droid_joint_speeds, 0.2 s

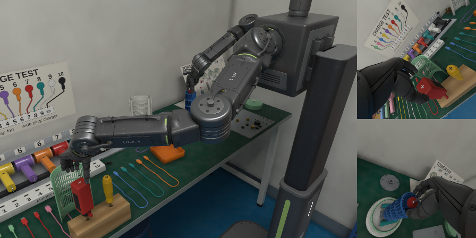R joints 87 12 -119 88 50 -75 121, 554 -45 1022, 1 0 -100, 87 -49 1, 41, tips 12 12 105, 20 65 106, 5 65 105, -9 34 52, -19 34 48. L joints 134 119 -129 68 98 -56 -56, 280 707 1053, -1 9 -100, -100 4 1, 61, tips 13 -3 104, 18 -76 106, 4 -76 106, -10 -76 102, -23 -75 92. Torso joints 917. Base. Camera -360 953 1582, 62 -62 -48, -70 -72 2

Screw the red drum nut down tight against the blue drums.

[0.00, 0.00, 0.00, 0.00, 0.00, 0.00, 0.00, 0.51, 0.000, 0.000, 0.000, 0.000, 0.000, 0.000, 0.000, 0.000, 0.000, 0.002, -0.002, 0.011, 0.002, -0.005, 0.008, 0.00, 0.00, 0.00, 0.00, 0.00, 0.00, 0.00, 0.25, 0.000, 0.000, 0.000, 0.000, 0.000, 0.000, 0.000, 0.000, 0.000, 0.000, 0.000, 0.000, 0.000, 0.000, 0.000, 0.000, 0.000, 0.000, 0.00]
